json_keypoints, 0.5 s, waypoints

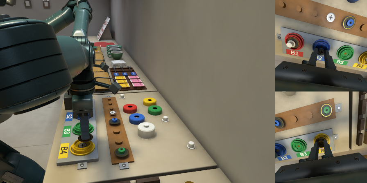R 300 -145 64, -1 0 -100, 0 -100 0, 18. L 289 54 55, -1 0 -100, 0 -100 0, 23. Base. Camera 323 -681 391, 21 91 -37, 98 -21 2
{"right": {"points": [300.5, -145.2, 183.8, 299.9, -126.5, 63.8, 299.8, -164.2, 63.8]}, "left": {"points": [290.5, 54.5, 175.4, 289.1, 32.9, 55.4, 289.1, 76.0, 55.4]}, "base": [0.0, 0.0, 0.000]}

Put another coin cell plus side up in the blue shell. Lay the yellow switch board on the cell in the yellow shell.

{"right": {"points": [290.8, -145.4, 163.8, 290.1, -129.6, 43.8, 290.1, -161.4, 43.8]}, "left": {"points": [290.9, 53.4, 162.6, 289.6, 34.1, 42.6, 289.5, 72.7, 42.6]}}
